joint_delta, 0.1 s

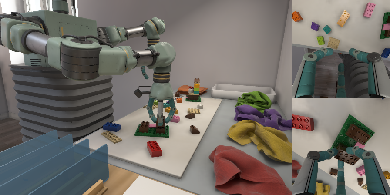R joints 76 12 -84 86 -138 111 108, 502 5 64, -2 3 -100, -34 94 3, 28, tips 0 -19 145, 21 11 146, -21 11 146. L joints 114 59 -109 136 -111 99 -7, 349 259 190, 0 0 -100, 64 -77 0, 47, tips 0 32 146, 27 -16 146, -27 -16 147. Torso joints 358. Base. Camera 758 -608 317, -45 86 -24, 89 46 0

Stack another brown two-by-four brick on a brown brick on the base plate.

R499499500498499499500485t500511496i479492490m521491490 Lt500500500i500500500m501501500 B500500500
